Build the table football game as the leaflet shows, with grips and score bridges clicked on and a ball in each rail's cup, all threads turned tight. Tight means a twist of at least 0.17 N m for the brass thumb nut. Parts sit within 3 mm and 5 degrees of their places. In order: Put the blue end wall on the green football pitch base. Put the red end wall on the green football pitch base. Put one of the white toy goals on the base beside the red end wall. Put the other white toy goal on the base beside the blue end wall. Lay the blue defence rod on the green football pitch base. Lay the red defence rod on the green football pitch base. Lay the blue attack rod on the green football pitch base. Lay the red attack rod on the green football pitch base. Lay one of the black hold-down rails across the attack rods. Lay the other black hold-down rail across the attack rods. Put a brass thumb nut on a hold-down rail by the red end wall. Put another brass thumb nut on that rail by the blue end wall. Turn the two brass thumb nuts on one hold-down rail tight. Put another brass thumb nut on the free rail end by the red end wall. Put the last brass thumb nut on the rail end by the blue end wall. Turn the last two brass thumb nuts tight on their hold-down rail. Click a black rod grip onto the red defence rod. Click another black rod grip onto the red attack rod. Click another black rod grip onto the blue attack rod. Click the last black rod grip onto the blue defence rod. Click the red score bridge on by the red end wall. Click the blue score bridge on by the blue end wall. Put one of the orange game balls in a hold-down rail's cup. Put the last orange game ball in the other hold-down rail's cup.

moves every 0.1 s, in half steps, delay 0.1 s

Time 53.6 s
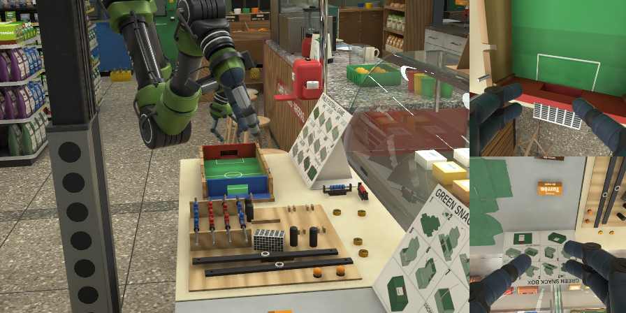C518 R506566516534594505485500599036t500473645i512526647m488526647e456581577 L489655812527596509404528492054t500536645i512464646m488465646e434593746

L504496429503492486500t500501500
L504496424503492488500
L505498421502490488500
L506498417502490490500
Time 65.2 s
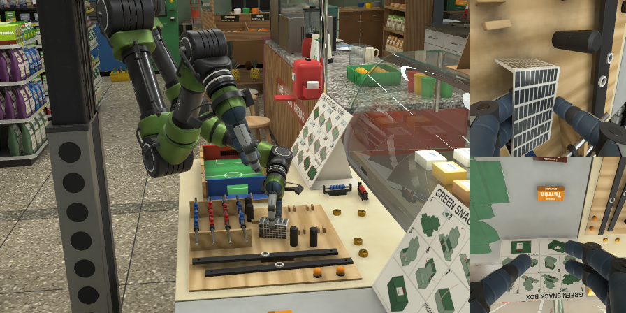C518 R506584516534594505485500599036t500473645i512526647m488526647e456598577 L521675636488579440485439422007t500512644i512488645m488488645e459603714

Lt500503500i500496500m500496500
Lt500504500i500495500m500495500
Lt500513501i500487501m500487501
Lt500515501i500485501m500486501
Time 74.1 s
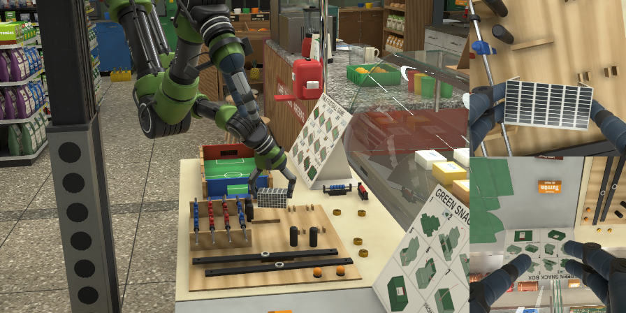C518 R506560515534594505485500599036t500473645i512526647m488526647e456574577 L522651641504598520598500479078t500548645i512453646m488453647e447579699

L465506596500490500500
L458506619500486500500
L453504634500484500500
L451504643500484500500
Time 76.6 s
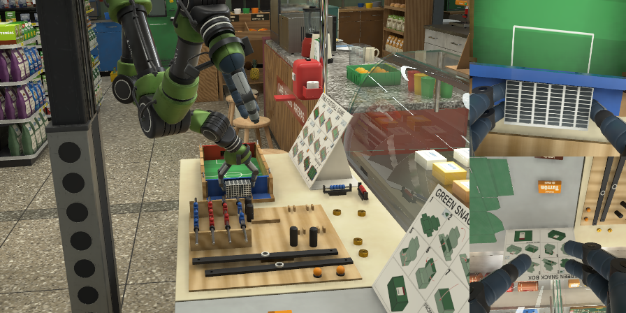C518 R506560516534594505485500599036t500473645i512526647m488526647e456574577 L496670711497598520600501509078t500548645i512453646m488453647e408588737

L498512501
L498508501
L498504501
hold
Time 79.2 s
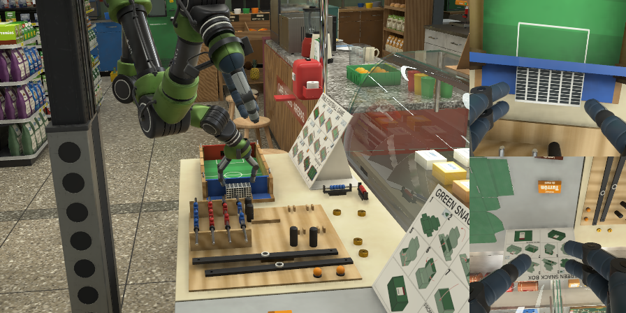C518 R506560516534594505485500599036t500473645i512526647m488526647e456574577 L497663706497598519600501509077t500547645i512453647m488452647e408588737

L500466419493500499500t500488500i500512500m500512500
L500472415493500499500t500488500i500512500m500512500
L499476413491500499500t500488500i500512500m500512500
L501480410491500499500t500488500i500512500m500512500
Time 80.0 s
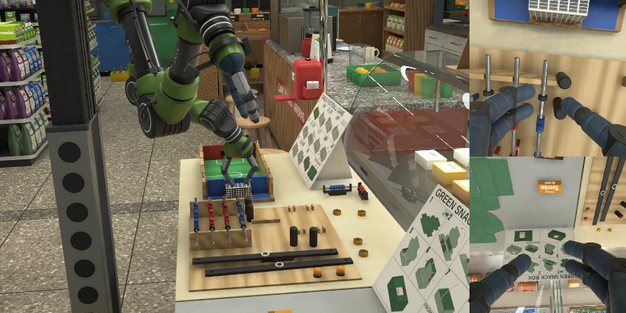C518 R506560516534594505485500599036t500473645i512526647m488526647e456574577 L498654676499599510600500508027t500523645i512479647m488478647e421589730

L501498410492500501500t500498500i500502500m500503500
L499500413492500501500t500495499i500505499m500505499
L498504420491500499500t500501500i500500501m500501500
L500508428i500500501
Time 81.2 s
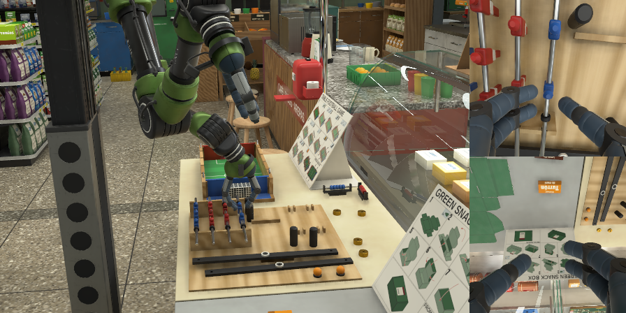C518 R506560516534594505485500599036t500473645i512526647m488526647e456574577 L499660642499600500600501507022t500520646i512481646m488481646e434586710

hold
hold
L499510503
L499524503499498498500
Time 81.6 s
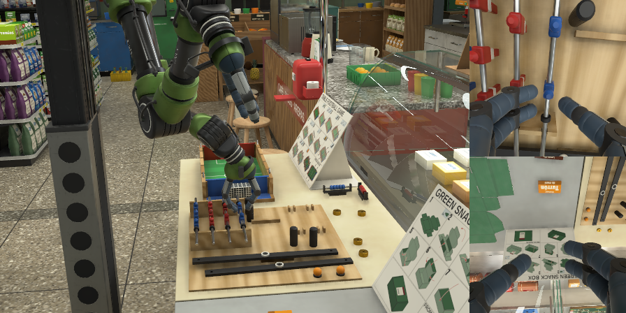C518 R506560516534594505485500599036t500473645i512526647m488526647e456574577 L499660641499600500600501507022t500520646i512481646m488481646e434586710

L501534502
L498538501t500495500i500504500m500504500
L498532501t500494500i500505500m500505500
L498526501t500494500m500505500
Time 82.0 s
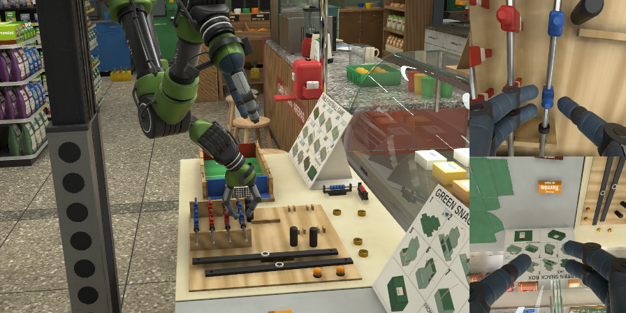C518 R506560516534594505485500599036t500473645i512526647m488526647e456574577 L499667641500600500600500508018t500518646i512482646m488483647e435585709

Lt500494500i500505500m500505500
Lt500497500i500505500m500502500
Lt500498499i500501500
Lt500492497i500504498m500506498
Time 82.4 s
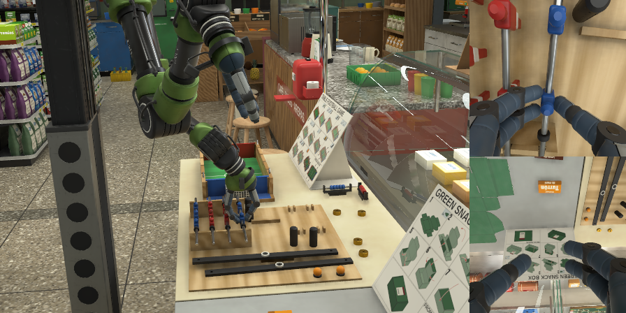C518 R506560516534594505485500599036t500473645i512526647m488526647e456574577 L499669641500600500600500508011t500514646i512486647m488486647e436585708

Lt500486494i500509496m500510496
Lt500483492i500512495m500513494
Lt500485492
L497496503t500485493i500513495m500514495
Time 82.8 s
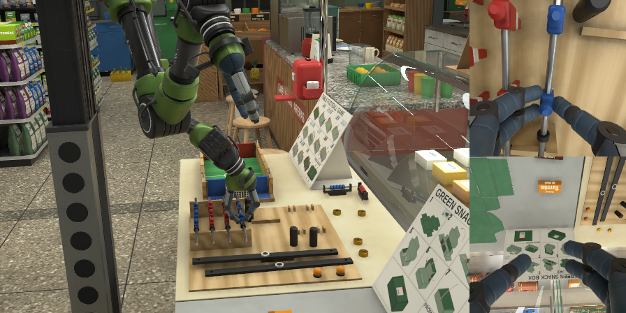C518 R506560516534594505485500599036t500473645i512526647m488526647e456574577 L499669641500600500600500508008t500512645i512486646m488486647e436585708

L497478503
L498456510500494500500
L501434532500480500500
L504422564500462500500
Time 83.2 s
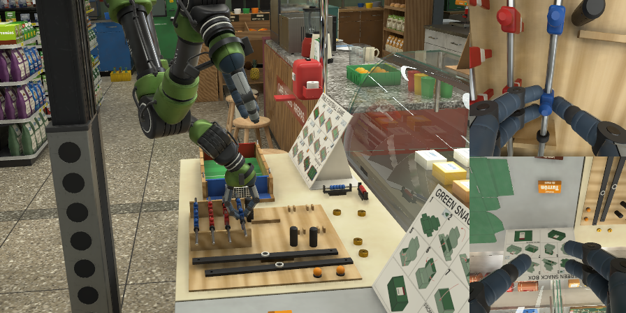C518 R506560516534594505485500599036t500473645i512526647m488526647e456574577 L499665642500600500599500510008t500512645i512486646m488486647e435585709

L506420600499448503500
L506426626499438503500
L507436643499434503500
L509448651501432502500
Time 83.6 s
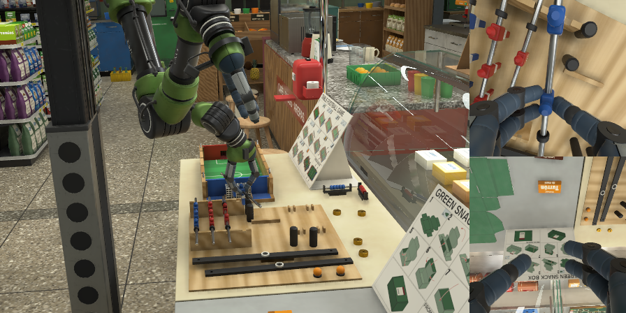C518 R506560516534594505485500599036t500473645i512526647m488526647e456574577 L500651660499600498591501541008t500512645i512486646m488486647e430588718

L508460655501432502500
L509470657501432502500
L508482660501430502500
L509492662501430502500
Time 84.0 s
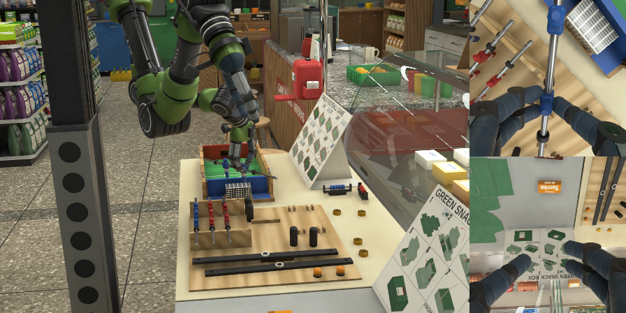C518 R506560516534594505485500599036t500473645i512526647m488526647e456574577 L502644687499600497566503575008t500512645i512486646m488486647e423589728

L509508662501430502500
L509522657501432502500
L508538649501434502500
L507552637500438500500
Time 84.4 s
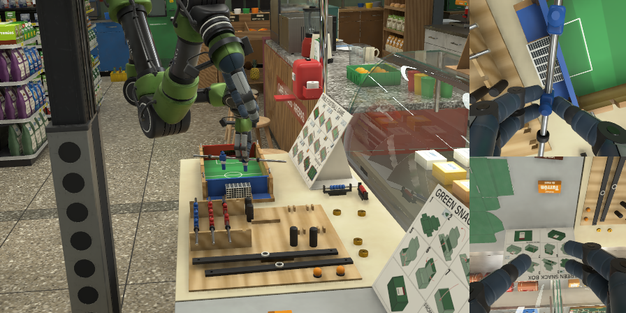C518 R506560516534594505485500599036t500473645i512526647m488526647e456574577 L503646715499600495530505595008t500512645i512486646m488486647e418589731

L505560611500446500500
L504564585502454499500
L503558558502468499500
L501548537502480499500
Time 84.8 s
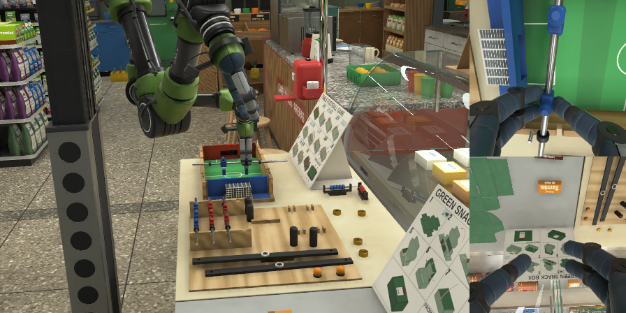C518 R506560516534594505485500599036t500473645i512526647m488526647e456574577 L504657734500600494498506600008t500512645i512486646m488486647e419589730

L499530518500490500500
Lt500486494m500515493
hold
hold
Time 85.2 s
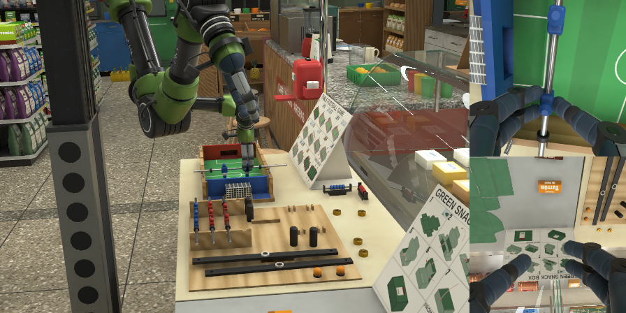C518 R506560516534594505485500599036t500473645i512526647m488526647e456574577 L505662737501600494491506599008t500512645i512486646m488487647e421589730

hold
L499500503
L499502503499498503500
L499504503497498503500
L499506503
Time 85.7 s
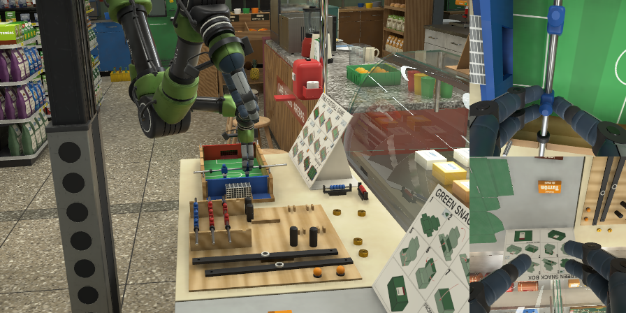C518 R506560516534594505485500599036t500473645i512526647m488526647e456574577 L505662737500600494491506599008t500512645i512487646m488487646e421589730

L497508503497500503500
L497508503
L499510503
L499510503
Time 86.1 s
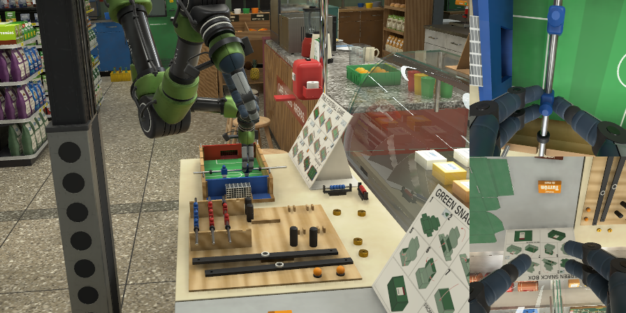C518 R506560516534594505485500599036t500473645i512526647m488526647e456574577 L504664737498600493490507599008t500512645i512487646m488487646e423589730

L498510501
L498510501
L498510501
L499510503
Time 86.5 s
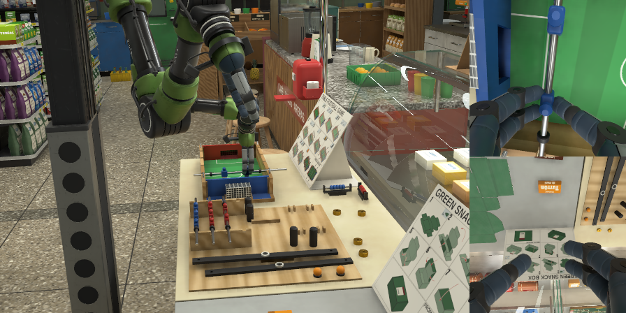C518 R506560516534594505485500599036t500473645i512526647m488526647e456574577 L505666737498600493490507599008t500512645i512487646m488487646e423589730

L497508503i500514494m500514494
hold
hold
hold
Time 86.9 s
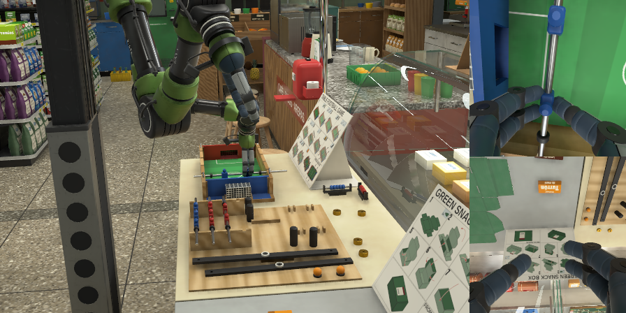C518 R506560516534594505485500599036t500473645i512526647m488526647e456574577 L505667737498600493490507599008t500512645i512487646m488487646e424589730

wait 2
L498500501t500493497i500507497m500507497
Lt500501500i500501500m500501500
Lt500501500i500499500m500499500
Lt500502500i500497500m500497500
Lt500503500i500496500m500496500
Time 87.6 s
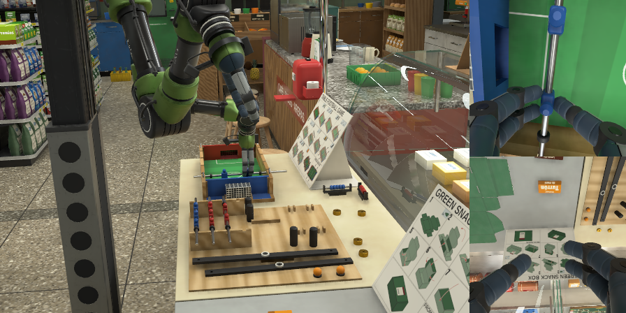C518 R506560516534594505485500599036t500473645i512526647m488526647e456574577 L504667737498600493490507599012t500514645i512485647m488485647e424589730

Lt500505500i500496500m500496500
hold
Lt500503500
hold
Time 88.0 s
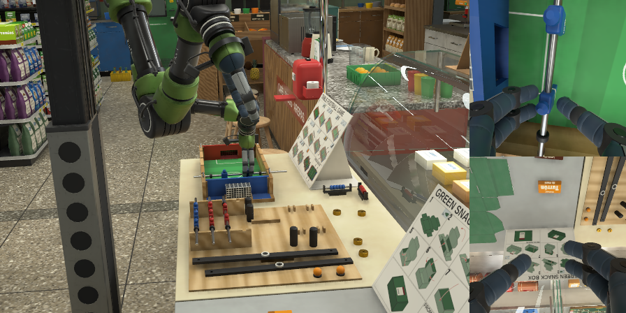C518 R506560516534594505485500599036t500473645i512526647m488526647e456574577 L505667737498600493490507599020t500519645i512481647m488481647e424589730

hold
hold
hold
hold
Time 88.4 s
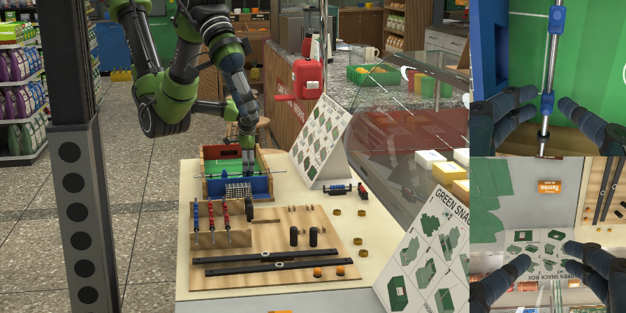C518 R506560516534594505485500599036t500473645i512526647m488526647e456574577 L505667737498600493490507599021t500520645i512481647m488481647e424589730

L497486503
L497474503
L493460499496494500500
L488456492493486499500t500503500i500497500m500497500
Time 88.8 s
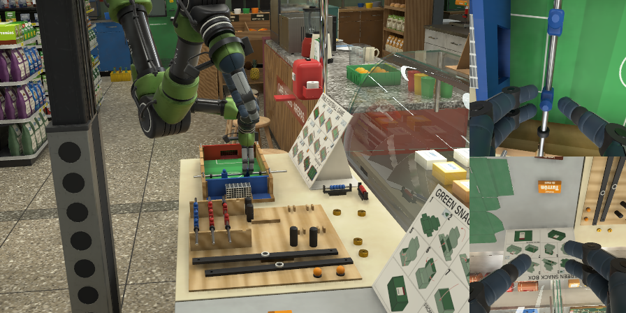C518 R506560516534594505485500599036t500473645i512526647m488526647e456574577 L504664737498600493490507599021t500520645i512481647m488481647e423589730

L480460478488476497500
L471468463483468496500i500498500m500498500
L464476446479460496500
L460482432478454494500
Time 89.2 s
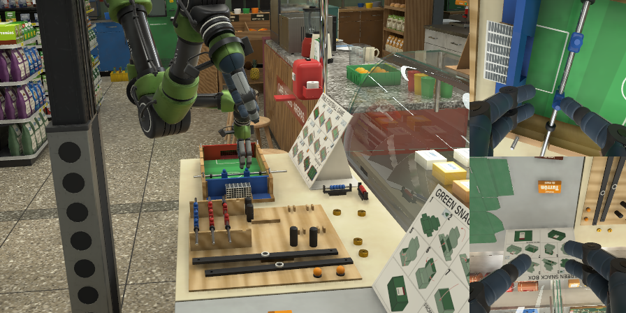C518 R506560516534594505485500599036t500473645i512526647m488526647e456574577 L501658732502599485475515596027t500523645i512479647m488479647e419589730

L458490418477450492500
L458494407479446492500
L458498394481442491500
L461500384485438491500
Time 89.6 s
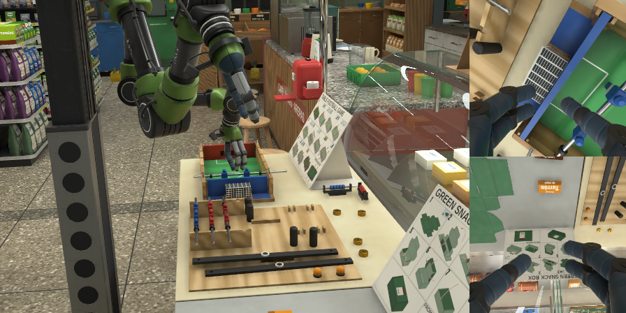C518 R506560516534594505485500599036t500473645i512526647m488526647e456574577 L494656716514596475448529581027t500523645i512479647m488479647e412589732

L463502374489436494500
L466504366492434497500
L470506356496434502500
L474506350498434505500
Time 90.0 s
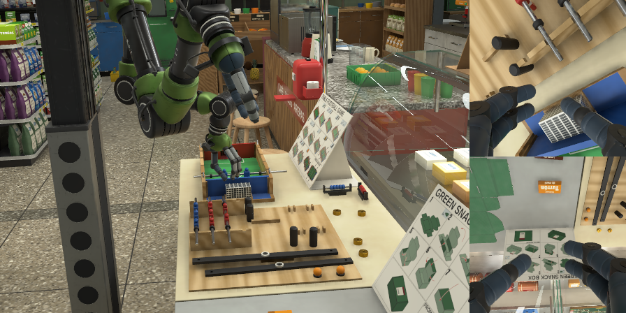C518 R506560516534594505485500599036t500473645i512526647m488526647e456574577 L489656693528594479422535553027t500523645i512479647m488479647e410588735

L480504343501436513500
L485502343503438518500
L493500348505444526500
L499502357505450533500
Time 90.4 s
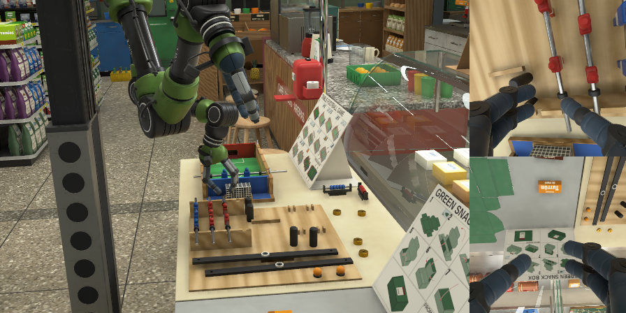C518 R506560516534594505485500599036t500473645i512526647m488526647e456574577 L486657666527596492406528519027t500523645i512479647m488479647e423589728

L507502375505460537500
L510506398502470536500
L510510428502480530500
L507516456500488520500
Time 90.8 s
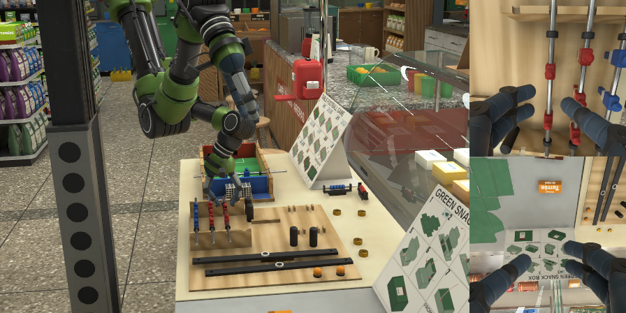C518 R506560515534594505485500599036t500473645i512526647m488526647e456574577 L487659645507600500400507496027t500523645i512479647m488479647e441584709

L502512480
L499506494497498503500
L497500499498498501500
hold
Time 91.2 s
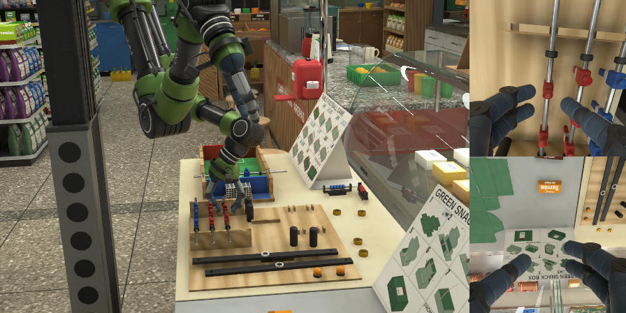C518 R506560516534594505485500599036t500473645i512526647m488526647e456574577 L488661641500600500400500492027t500523645i512479647m488479647e448580702

hold
L500512500
L500526500
L500536500
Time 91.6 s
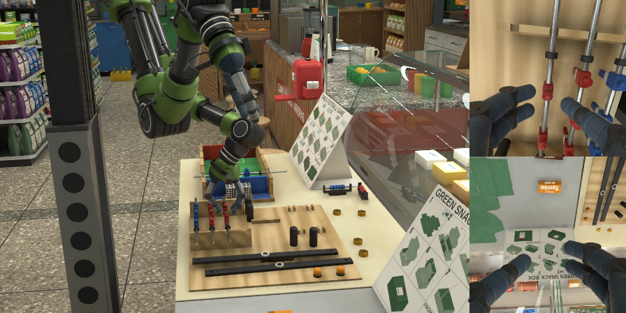C518 R506560516534594505485500599036t500473645i512526647m488526647e456574577 L488662640500600500400500492027t500523645i512479647m488479647e448580702

L498538501500500500500t500496500i500505500m500505500
L499534503t500495500
L499526503i500506500m500505500
Lt500495500i500506500m500505500
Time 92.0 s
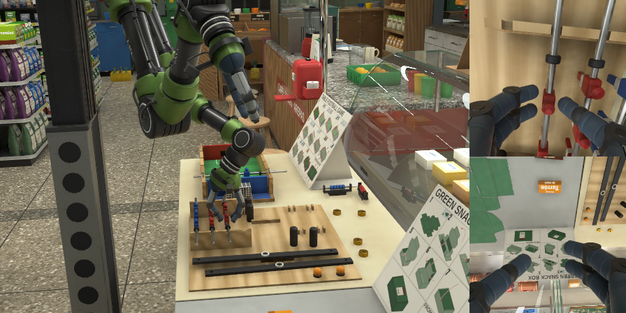C518 R506560516534594505485500599036t500473645i512526647m488526647e456574577 L488669640500600500400500492019t500519645i512482647m488482647e450579699

L496506502t500495500i500506500m500505500
Lt500495500i500506500m500505500
Lt500501500i500503500m500506500
Lt500497499i500504499m500503499
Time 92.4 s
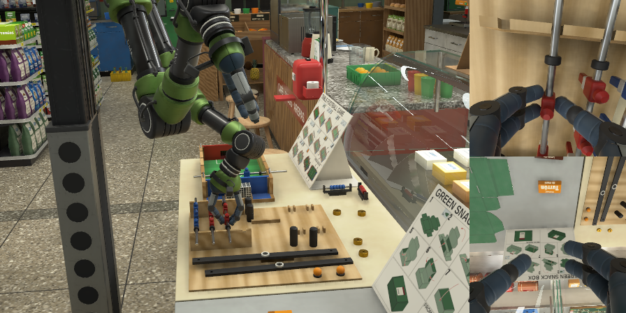C518 R506560516534594505485500599036t500473645i512526647m488526647e456574577 L488670640500600500400500492011t500515646i512487648m488487647e451578698

Lt500490496i500508496m500507497
Lt500484493i500511495m500510495
L499496503t500483493i500512495m500511495
L499478503t500484493i500513495m500512495
L496458506501500497500
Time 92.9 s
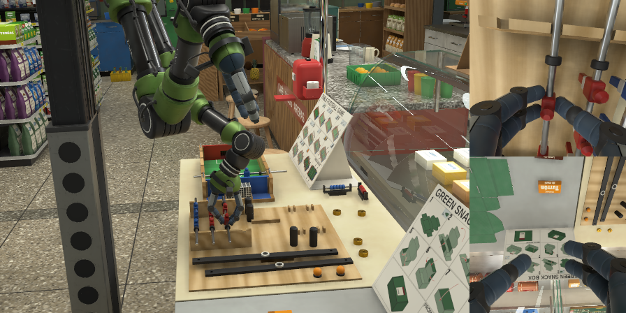C518 R506560516534594505485500599036t500473645i512526647m488526647e456574577 L488670640500600500400500492008t500514645i512488647m488488647e451578698

L486440523502496488500
L475432548501492478500
L463432586502492469500
L459436616501496462500
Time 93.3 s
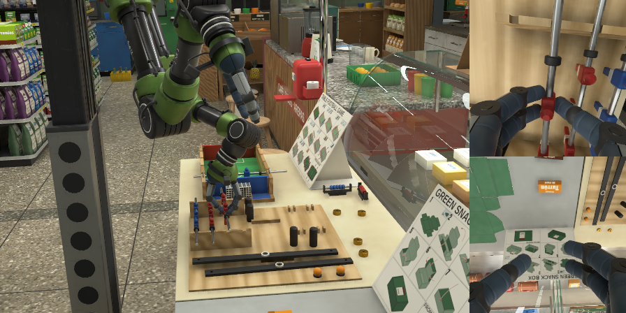C518 R506560515534594506485500599036t500473645i512526647m488526647e456574577 L487661644506600501401506490008t500514645i512488647m488488647e443583706

L460448639500508465500
L467460650500518470500
L474474653500528476500
L482482654500536480500
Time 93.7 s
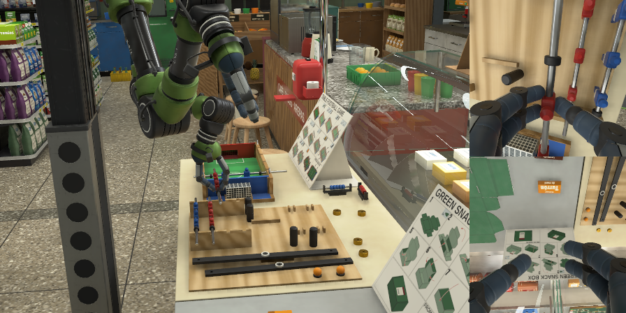C518 R506560516534594505485500599036t500473645i512526647m488526647e456574577 L480651666526596500404526493008t500514645i512488647m488488647e422589729

L487488656498542486500
L489492657498548490500
L491496656499550494500
L492500654501552497500
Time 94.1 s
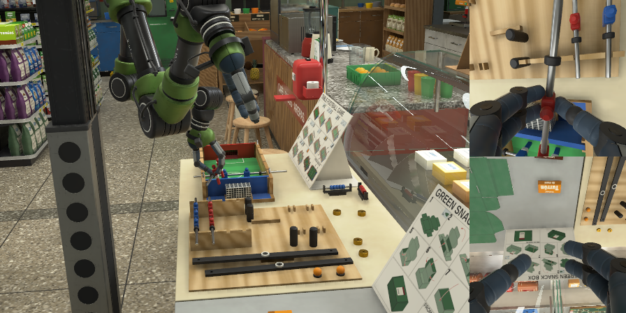C518 R506560516534594505485500599036t500473645i512526647m488526647e456574577 L478649693535593490408536515008t500514645i512488647m488488647e402586742

L494504648504552498500
L497506645505552502500
L500508646506554504500
L502510652507556506500
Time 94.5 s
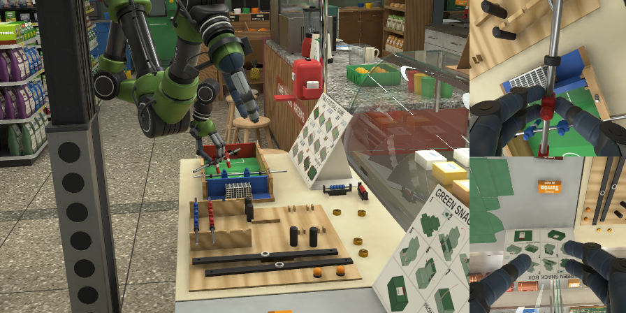C518 R506560516534594505485500599036t500473645i512526647m488526647e456574577 L477649719531593479418537543008t500514645i512488647m488488647e389584734

L502514656509556507500
L503516658514558507500
L503518658517558508500
L505518659518556507500
